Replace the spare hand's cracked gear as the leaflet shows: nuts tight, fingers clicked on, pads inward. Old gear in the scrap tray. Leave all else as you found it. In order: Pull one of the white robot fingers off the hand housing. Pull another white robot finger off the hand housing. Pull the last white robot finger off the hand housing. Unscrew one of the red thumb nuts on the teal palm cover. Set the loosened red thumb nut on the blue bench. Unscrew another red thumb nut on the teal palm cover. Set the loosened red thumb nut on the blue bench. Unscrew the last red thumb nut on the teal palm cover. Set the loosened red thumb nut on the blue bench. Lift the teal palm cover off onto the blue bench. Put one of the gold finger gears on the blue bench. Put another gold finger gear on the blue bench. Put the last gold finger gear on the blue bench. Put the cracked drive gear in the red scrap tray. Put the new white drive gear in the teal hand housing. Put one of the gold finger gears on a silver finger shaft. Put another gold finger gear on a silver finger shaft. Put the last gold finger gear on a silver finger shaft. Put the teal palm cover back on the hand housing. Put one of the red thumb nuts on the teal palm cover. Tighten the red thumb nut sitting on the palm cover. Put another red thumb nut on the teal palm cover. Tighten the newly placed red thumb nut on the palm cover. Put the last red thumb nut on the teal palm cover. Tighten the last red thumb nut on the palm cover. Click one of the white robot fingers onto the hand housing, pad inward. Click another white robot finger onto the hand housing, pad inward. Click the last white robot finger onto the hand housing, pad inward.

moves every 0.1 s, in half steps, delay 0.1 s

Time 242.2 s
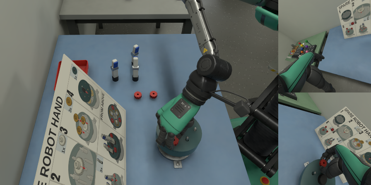C552 R529641327500600500415500448017t513530624i525561625m506562625r490543556l478542551e541574424 L589610271501600500575499567096t515512623i521394624m504394625r488393622l472396602e681601270

R499500502502620501500
R499500502503620499500
R499500502503620499500e529522399
R502500501503614499500e535516409
R502502501504600498500e538506425
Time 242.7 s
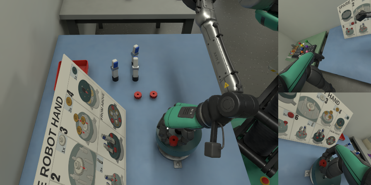C552 R529641327498600499415499552017t514529624i524560625m506561625r490543556l478542551e546575398 L589610271501600500575499567096t515512623i521394624m504394625r488393622l472396602e681601270

R502500501504570498500t503513497i498494498m500494498
R502500501503532499500t500499500i500499500m500499500
R503498499501490498500i500501500m500501500
R504492498501450498500t500499500i500502500m500502500e494472522
R504488498503418499500t500499500i500502500m500502500
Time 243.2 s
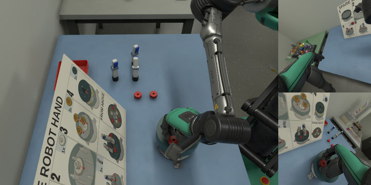C552 R529641327497600500448498585020t514527624i525562625m506562626r490543556l478542551e551576388 L589610271501600500575499567096t515512623i521394624m504394625r488393622l472396602e681601270

R503486499502396501500t500497500i500502500m500502500
R502490501500384500500t500495500i500506500m500506499r500500503l500499503e471472588
R501494503500382500500t501497500i499506500m500506499r500499504e474476599
R501498503500382500500t501499500m500504500r500497505l501498506
R502500501498382499500m500501500r500498505l501500503e479506606
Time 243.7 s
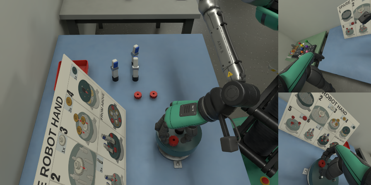C552 R529639327498600501400497507031t514523624i524568626m506569625r490542559l478541553e545567407 L589610271501600500575499567096t515512623i521394624m504394625r488393622l472396602e681601270

R501498503498386499500r500500504l500500503
R501498503498392499500r500501503l500500502
R498500503498400499500r500500502
R496500500498410499500r500500502e497524545
R496500500498418499500l501500501
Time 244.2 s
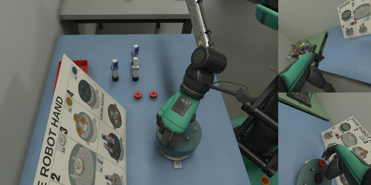C552 R530639327498600502444500417032t515523624i524570626m506570625r490541565l478540558e542572431 L589610271501600500575499567096t515512623i521394624m504394625r488393622l472396602e681601270

R496500500498422499500r500500501
R496500500499422497500e489556498
R497500501501420498500l500499501e487576483
R496502502501414498500e489578463
R496502502501398498500
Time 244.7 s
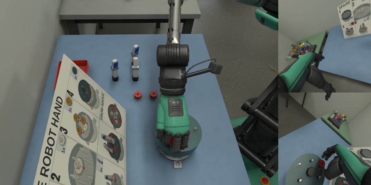C552 R530639327498600502517503401032t515523624i524570626m506570625r490541566l479540559e540584433 L589610271501600500575499567096t515512623i521394624m504394625r488393622l472396602e681601270

R500502500501386498500
R502506497501382498500
R502508497501386498500t500505500i500495500m500496500
R501510498501398498500i500494500e532498379
R503508499503422499500t500505500i500494500m500496500e534492404
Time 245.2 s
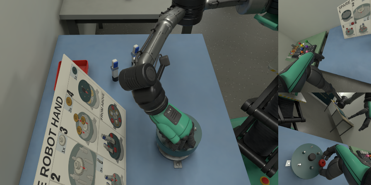C552 R529640327499600501593502463030t515524624i524569626m506569625r490541566l479539560e541594408 L589610271501600500575499567096t515512623i521394624m504394625r488393622l472396602e681601270

R503500499503460499500t500505500i500494500m500496500
Ri500499500m500496501
Rt500500499m500496500
R499500502t500502499i500498499m500499500
Rt501511497i499492498m500497498r500500499l500500499
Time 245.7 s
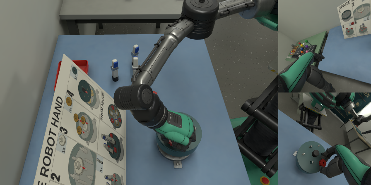C552 R530641327500600502600500498021t515528625i524565626m506564626r490541566l479539560e545593395 L589610271501600500575499566096t515512623i521394624m504394625r488393622l472396602e681601270

Rt502520494i498488496m500492496r500500497l501500497
R499500502t503527490i498485495m500488494
R497500501t503526491r500500497l501501497
Rr500500497l501500497
R499500502m499488495l500500498
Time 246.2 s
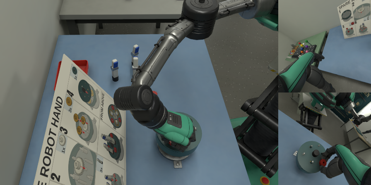C552 R530641327500600502600500497017t514531624i525562625m507563625r490540563l479539557e545593395 L589610271501600500575499567096t515512623i521394624m504394625r488393622l472396602e681601270

Rt504525491r500500497l500500498
R499500502499502502500
R499500502499528502500r500501497l500501498
R499500502500562500500
R499500502500592500500e468502604
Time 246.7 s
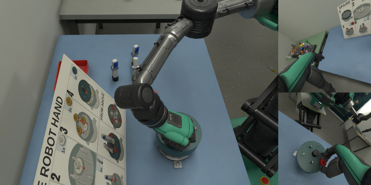C552 R530641327499600502600501494017t515531624i525562625m506563625r490540559l479540554e544593398 L589610271501600500575499567096t515512623i521394624m504394625r488393622l472396602e681601270

R499502502500610500500i496486495r499501498l500501499
R499500502498616499500
R499500502498616499500e493482610
R499500502498608499500
R500500500497594501500r500501499l500501499
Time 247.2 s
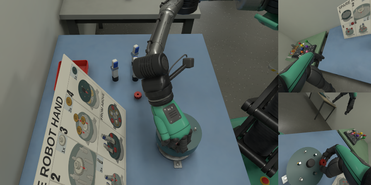C552 R530642327499600503547503412017t515531624i524563625m506563625r490542557l478541552e539592427 L589610271501600500575499567096t515512623i521394624m504394625r488393622l472396602e681601270

R502500501497588501500
R502500501498586499500
R500502500500584500500
R500502500500586500500
R500502500500596500500
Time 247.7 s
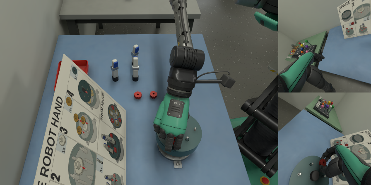C552 R529642327499600502473501404017t516531624i524563625m506563625r490543556l478542551e540586435 L589610271501600500575499567096t515512623i521394624m504394625r488393622l472396602e680601270

R500502500500606500500
R500502500502612501500
R498502499502616501500e507488397
R498502499502620501500
R498500499502620501500
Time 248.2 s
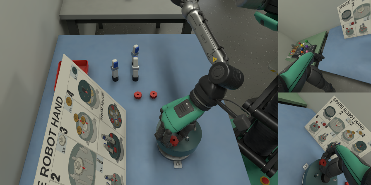C552 R529641327498600500403498476017t516530624i524563625m506562624r490543556l478542551e539584418 L589610271501600500575499567096t515512623i521394624m504394625r488393622l472396602e680601270

R500502500503620499500e532494391
R501504498503618499500e545462396
R501502498503606499500e549456408
R500500500501590498500t501521493i498489497m500492497e545466427
R500500500499556497500t501508498i499496499m500497499
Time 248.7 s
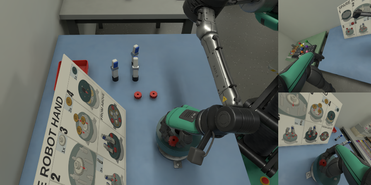C552 R529641327497600501432497574017t515530624i524562625m506562624r490543556l478542551e548579392 L589610271501600500575499567096t515512623i521394624m504394625r488393622l472396602e681601270

R500500500500516500500t500499500i500501500m500501500
R500498500500472500500e497480512
R500494500501434498500t501499500i500502500m500501500
R502488501501406498500t501498500i500502500m500502500
R502486501498390499500t500495500i500505500m500505500r500500501l500500501e473466581
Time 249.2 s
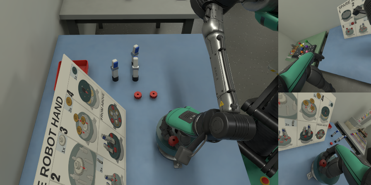C552 R529640327497600501433497574022t515528625i524564626m506564625r490543556l478542551e550573390 L589610271501600500575499566096t515512623i521394624m504394625r488393622l472396602e680601270

R502492501498384499500t500495500i500505500m500506500r500500503l500498503e474470591
R503496502500382500500t500497500m500504500r500499504l501497504e475482601
R503500502500382500500m500501500r500498507l501499503
R500498500498382499500t500501500r500499504l501500502e481510607
R499500502498390499500r500501503l500500502
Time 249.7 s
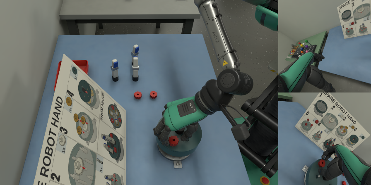C552 R529639327498600501403498477032t515523625i524570626m506570625r490541560l478540555e543568415 L589610271501600500575499566096t515512623i521394624m504394625r488393622l472396602e681601270

R499498502498398499500r500500502
R499500502498406499500r500500502l500500502e495526555
R496498500497414498500
R496498500497420498500r500500502l501500502
R496498500498420499500r500499501
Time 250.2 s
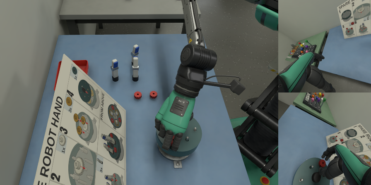C552 R530640327498600503455501411031t515524625i524570626m506570625r490541564l478540557e541574433 L589610271501600500575499567096t515512623i521394624m504394625r488393622l472396602e681601270

R496500500500420500500r500499501e489562496
R497500501499420497500l500499501e488580481
R496502502501410498500e491574455
R497500501501394498500
R501504498501384498500
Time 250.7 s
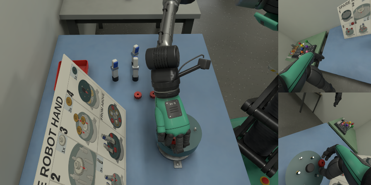C552 R529640328498600502538503408031t515524625i524570626m506570625r490540566l478539559e539589429 L589609271501600500575499567096t515512623i521394624m504394625r488393622l472396602e681600270

R502508497499380497500t500501500i500499500
R502510497501390498500t500506500i500494500m500496501e524502373
R501510498503404499500e534494383
R500504500502434501500t500506500i500494500m500495500e530494418
R502500501502470501500t499505500i500499500m500494500
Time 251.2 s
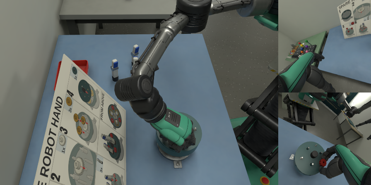C552 R529641327499600501597501477025t515527625i524567626m506568626r490540566l478539559e543593400 L589610271501600500575499567096t515512623i521394624m504394625r488393622l472396602e681601270

Rt499500499m500494499
Rt500507497i499494498m500497498
Rt502515495i499491497m500494496r500500497l501501498
R498500499500522500500t502519494i499490497m500493496
R500498500500556500500m500492497r500500497l501501497
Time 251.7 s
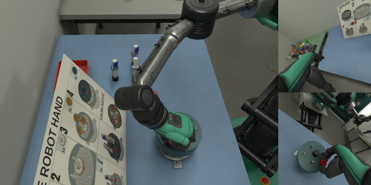C552 R530642327499600502600501498019t515530624i524564625m506564625r490540566l478539559e545593395 L589610271501600500575499567096t515512623i521394624m504394625r488393622l472396602e681601270

R499498502500588500500t502519494i498490497m500492497r500500497
R499498502500608500500t502521493i498489497m500490496r500500497l500500498e471498624
R499498502499616502500t503523492i497488496m500489496r500500497l500500498
R502498501497616501500t503524491i497486495m499488495r500500497l500500498
R502498501496608500500l500501498e501476589
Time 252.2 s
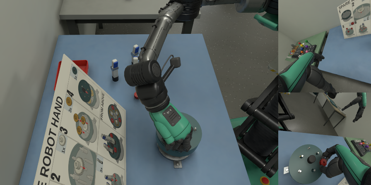C552 R530642327498600503568504427017t516532624i525564625m506564625r490540561l479540555e539593420 L589610271501600500575499567096t515512623i521394624m504394625r488393622l472396602e681601270

R500498500497596498500i498487496r500501497l500501498
R500498500498588499500
R500498500500584500500l500501498
R500498500500584500500
R500498500500586500500t502524491m501490496r500501499
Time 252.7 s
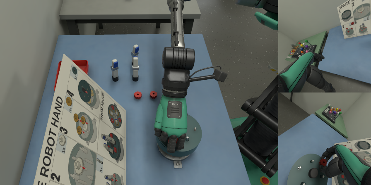C552 R530642327499600502492502400017t516532624i524563625m505563625r490541557l478541552e540587435 L589610271501600500575499567096t515512623i521394624m504394625r488393622l472396602e681600270

R500500500500594500500
R500500500501604503500
R499500497501612503500r499502499
R499500497500616500500e505486401
R498498499500618500500
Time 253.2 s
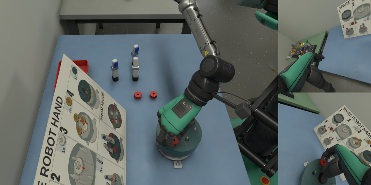C552 R529642327498600500412499452017t516531624i525563625m507563625r490542556l478542551e539585425 L589610271501600500575499567096t515512623i521394624m504394625r488393622l472396602e681600270

R497498498502620501500
R498500499503620499500e530496390
R500500500503620499500e543464395
R500500500503610499500e549456406
R500500500501596498500t503523492i498489496m499491496e547464424
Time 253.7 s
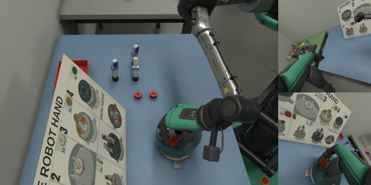C552 R529641327497600500417498556017t515531624i524562625m507563625r490543556l478542551e545581397 L589610271501600500575499567096t515512623i521394624m504394625r488393622l472396602e681601270

R500498500501562498500t501511497i499495498m500496498
Rt500499500i500501500m501500500e515492479
R499496502500480500500m500501500
R500492500498442499500t500498500i500502500m500501500
R502490501498412499500t500499500i500502500m500502500
